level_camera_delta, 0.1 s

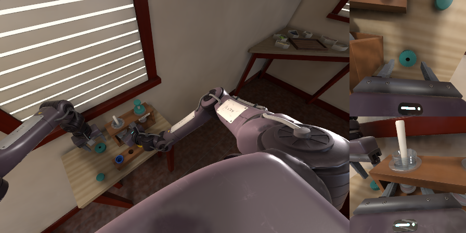R -285 636 381, -80 31 50, 53 0 85, 58. L -406 658 305, 0 100 0, -73 0 -68, 73. Base. Camera 707, 0 80 60, 100 0 0

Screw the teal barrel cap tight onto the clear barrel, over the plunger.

R500500500 L501509499 B500500500
